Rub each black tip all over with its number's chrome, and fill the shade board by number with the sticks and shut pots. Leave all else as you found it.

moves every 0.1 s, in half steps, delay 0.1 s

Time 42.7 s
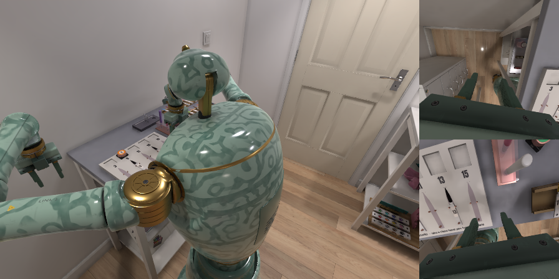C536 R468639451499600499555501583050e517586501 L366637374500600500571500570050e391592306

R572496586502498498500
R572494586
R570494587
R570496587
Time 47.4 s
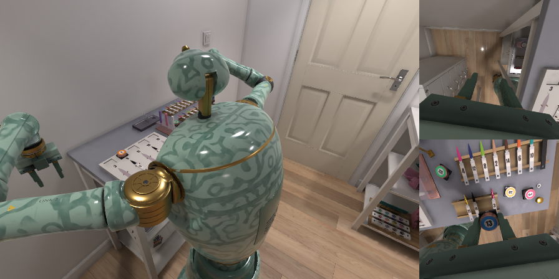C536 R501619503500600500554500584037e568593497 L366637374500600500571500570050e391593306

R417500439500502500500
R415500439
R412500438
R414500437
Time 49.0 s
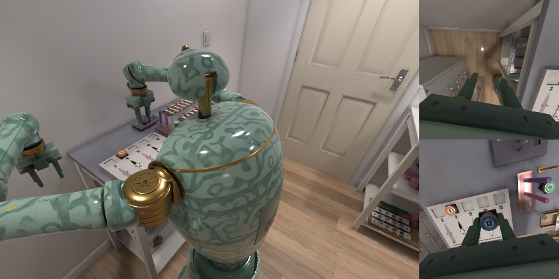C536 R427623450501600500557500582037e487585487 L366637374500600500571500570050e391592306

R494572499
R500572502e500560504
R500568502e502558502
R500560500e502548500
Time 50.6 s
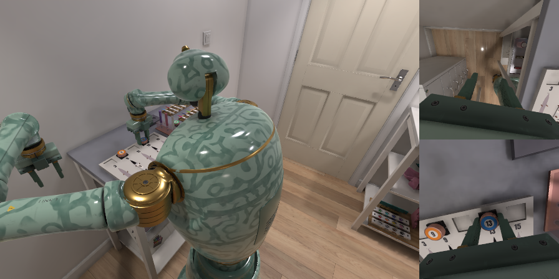C536 R424650449500600500557500582037e486606486 L366637374500600500571500570050e391593306

hold
hold
R502500500500500500510
hold
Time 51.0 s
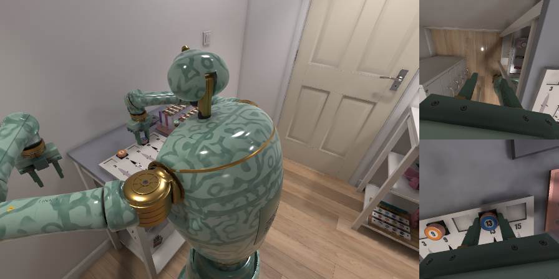C536 R425650449500600500557500582037e486606486 L366637374500600500571500570050e391593306

hold
hold
R500494500 L502498502500504500500
R500472500 L511498511500528500500
R500448500 L521498522500554500500
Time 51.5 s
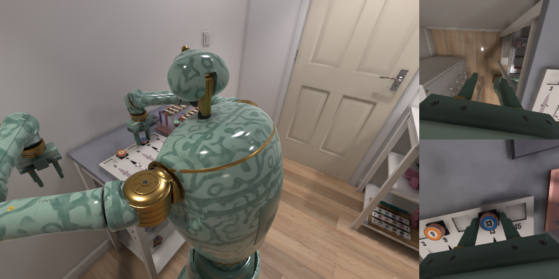C536 R425650449500600500557500582047e486606486 L366637374500600500572500569050e391593307

R502426500 L528498533500578500500
R504416500500500500480e496440498 L533498539500594500500
R511410505e502436500 L535498540500600500500
R523414511e517436508 L535498540500600500500
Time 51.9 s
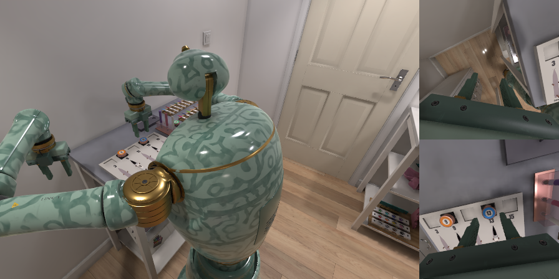C536 R425635449499600500557500582033e486595486 L372637381500600500598500522050e390595312

R554442530e546456529 L535496542500600500500
R582476547e574484548 L535496542500600500500
R597496555e593498554 L535498542500600500500
R599502553e596504547 L535498540502600498500
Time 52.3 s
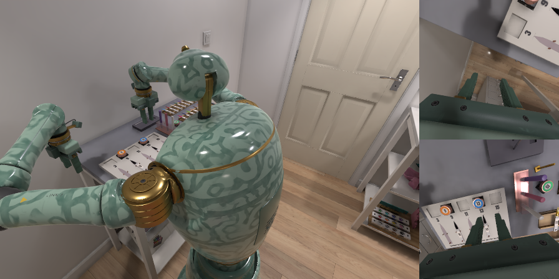C536 R435623455499600500557500582027e495586492 L379636390500600500586500449050e389599320

R598502551e601506541 L535498540502600498500
R599502555e605510534 L535498540500600500500e501512546
R599502555e608510526 L535496542500598502500e503498542
R599504555e611510518 L533498541500600500500e503494540
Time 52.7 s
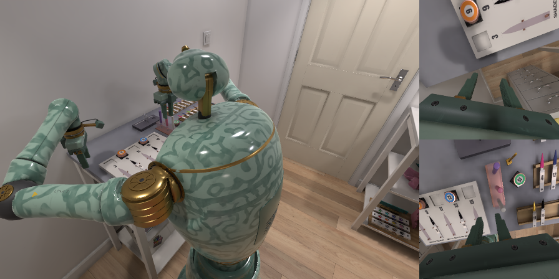C536 R456623467499600500557501582027e517588501 L386636399501600500528500404050e389604330

R597502553e612510507 L533498539502600500500e505498540
R599502555e615512499 L535498540502602500500e505500542
R599502555 L535496542502600500500e507498543
R599506555 L535498542500600500500e509496543
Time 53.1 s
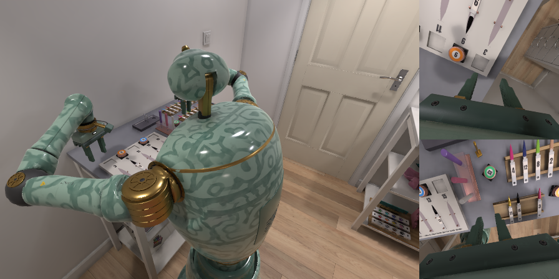C536 R477623479499600500557501582027e542590504 L393636408500600500455500411050e390603339

R590514550 L533496541500600500500e511498543
R577528543 L533498539502600500500e511502543
R547550527 L533498541502598500500e511498539
R521568512 L533500539500594500500e513500541
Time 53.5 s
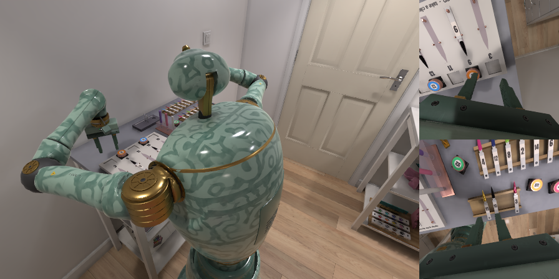C536 R496627489499600500557501582027e565593498 L401635417500600500406500466050e392602348

R506570503 L524506530500574500500e512506533
R502562500 L516512520500552500500e510514521
R500536498 L509508509502526500500
hold
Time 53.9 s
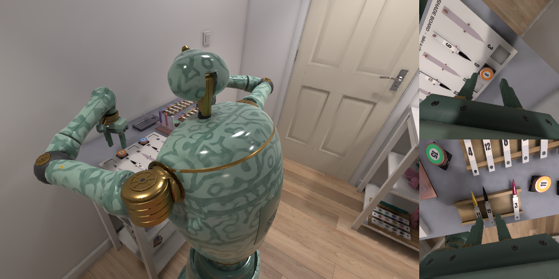C536 R499641491500600500557500582027e570596496 L406637424500600499402500522050e394603356

hold
L500498498500500500500
L502502500500500500497
L504520500
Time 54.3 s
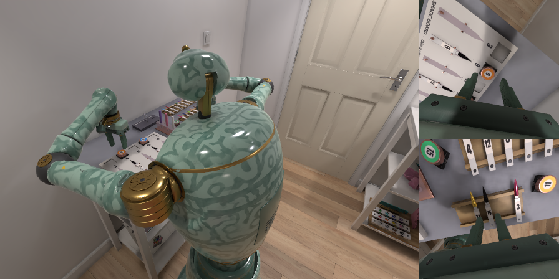C536 R499643491500600500557500582027e570596496 L406637424500600500403500525050e395604356

L506538501
L504538502
R502502500500500500497 L502528500
R504520500500500500497 L502524498
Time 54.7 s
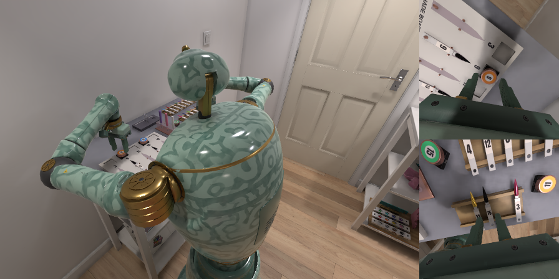C536 R499643491500600500557500582027e570596496 L407643424500600500403500525047e395609356

R504538498 L502522498
R502538498 L500512500
R502526500
R502514500
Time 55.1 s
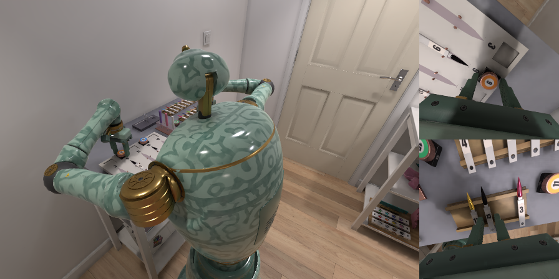C536 R499649491500600500557500582024e571596495 L407648424500600500403500525047e396613355

hold
hold
L502500500500500500475
hold
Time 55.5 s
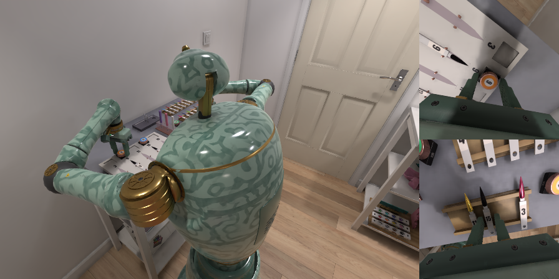C536 R499651491500600500557500582024e571597495 L407648424500600500403500525047e396613355

hold
hold
R500498498500500500476 L500500498500492500500
L500500498500456500500
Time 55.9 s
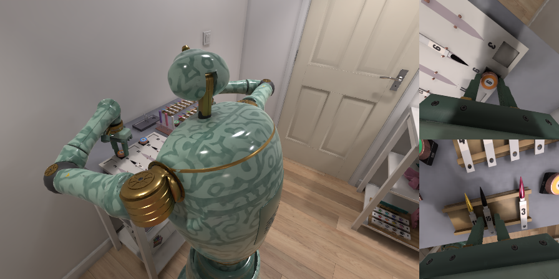C536 R499651491500600500557500582024e571597495 L407648424500600500403500525036e396613356

L500500500500416500500
L500500500500396500500
L500500500500392500500
L500500500500392500500
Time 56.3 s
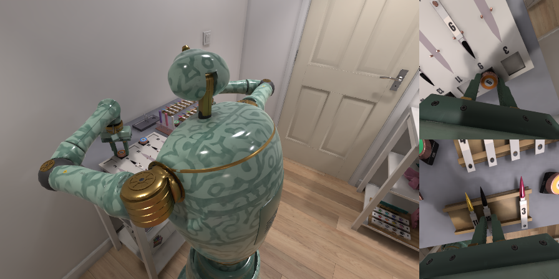C536 R499651491500600500557500582012e571597495 L407648424500600500401500483036e394608354

L500500498500392500500e496472496
L500500498500394500500
L500500500500394500500
L500500500498394500500
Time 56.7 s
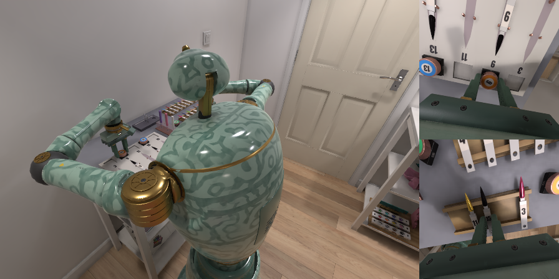C536 R499651491500600500557500582012e571597495 L407648424500600500453500412036e393601353

L500500500498394500500
L500500500500392500500
L500500498500392500500
L500500498500394500500
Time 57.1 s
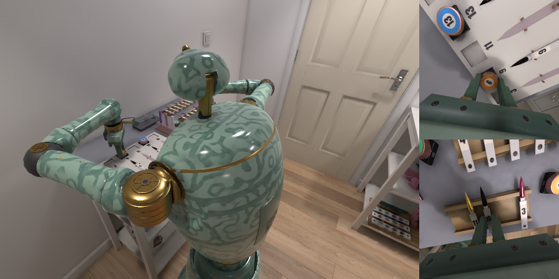C536 R499651491500600500557500582012e571597495 L407648424500600500531500405036e393593353

L500502500498394500500
L500502500498394500500
L500502500500394500500
L500502498500392500500
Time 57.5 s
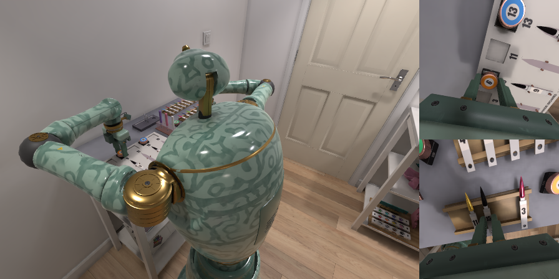C536 R499651491500600500557500582012e571597495 L407648424500600500590500456036e394585354

L500502498500394500500
L500502498500392500500
L500502500498392500500
L500502500498392500500
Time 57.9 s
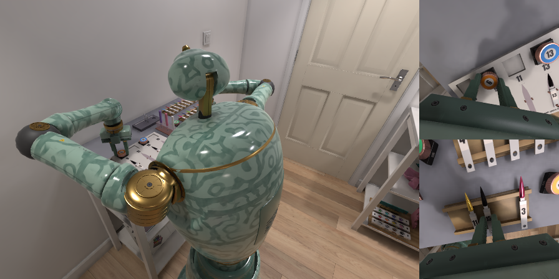C536 R499651491500600500557500582012e571597495 L407647424500600501594500534036e396578354

L500502498500392500500
L500502498500394500500
L500502498500394500500
L500502498500392500500
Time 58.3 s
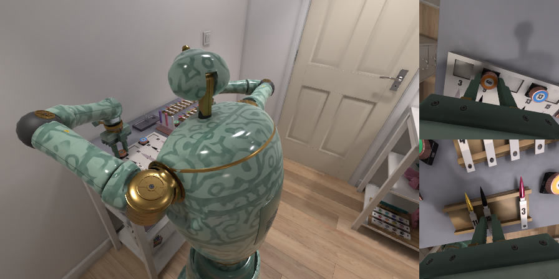C536 R499651491500600500557500582012e571597495 L407647424500600500541500591036e399570356

L500502498500400500500e511482507
L500502500500436500500
hold
L500502500500498500500
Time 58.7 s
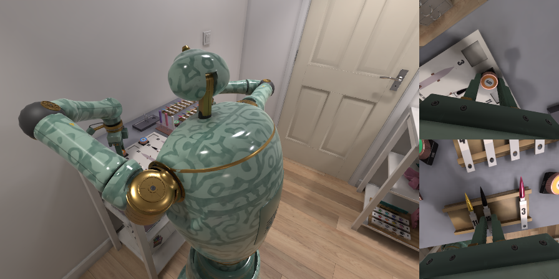C536 R499651491500600500557500582012e571597495 L407647424500600500475500597036e401566357

hold
R500498500 L500498498
R500486500 L500482498
R500468498 L500462496
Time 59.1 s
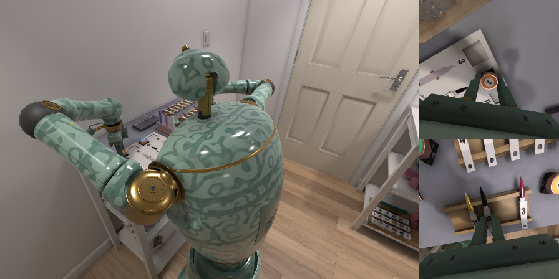C536 R499651491500600500557500582012e571597495 L407647424500600500473500596036e402565357

R494450485 L485464474
R482444466 L468480449
R463464438 L452490433
R450490415 L447490426
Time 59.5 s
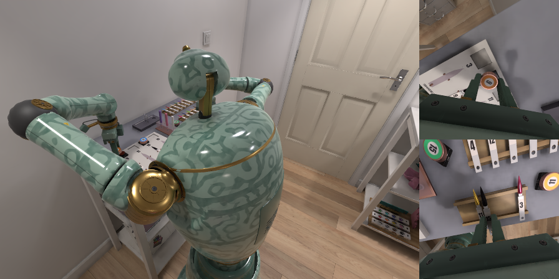C536 R497641487500600500557500582012e568596497 L404641419500600501474499597036e400562350

R445500406 L447488422e474516416
R445502404 L447488422498500500500e478520416
R445502404 L449488421
R445502406 L449488425
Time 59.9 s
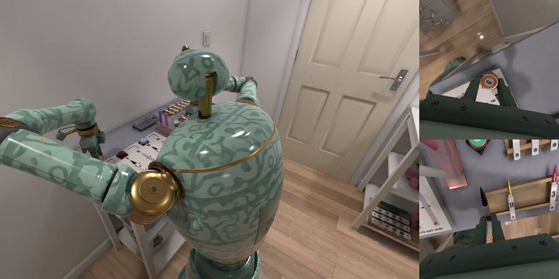C536 R486640468500600501557500582012e548597503 L392639403500600501474499597036e395565333

R445502404 L456490433
R441504410 L466492450
R424502436 L481494472
R413506464
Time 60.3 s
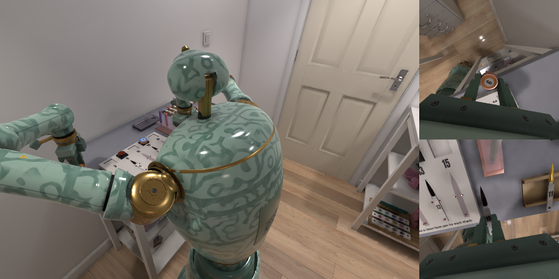C536 R473641448500600501557499582012e520595503 L382637389500600500474500597036e395566319

R430524488
R458540499
R482530502
R494512503
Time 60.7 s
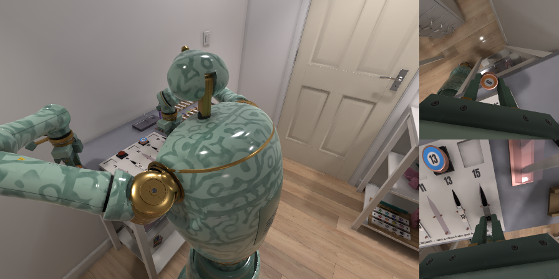C536 R459646444500600500557500582012e506598498 L381637387500600500474500597036e395566318

hold
hold
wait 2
R500502498
R500506498
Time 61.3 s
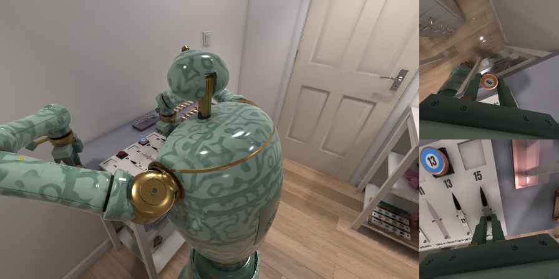C536 R458647444499600500557501582012e506599498 L381637387500600500474500597036e395566318

R500510500
R500510500
R502510500
R502510500502502500500
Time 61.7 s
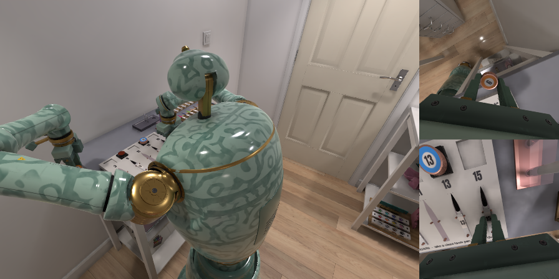C536 R458649444500600500557501582012e506601498 L381637388500600500474500597036e395566318

hold
hold
hold
R500504500500500500512
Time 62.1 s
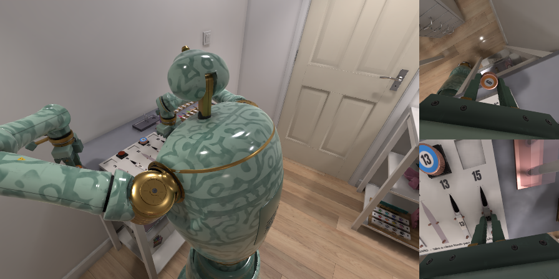C536 R458650444500600501557500582012e506601498 L382637387500600500474500597036e395566318

hold
R502504500
hold
R502494500
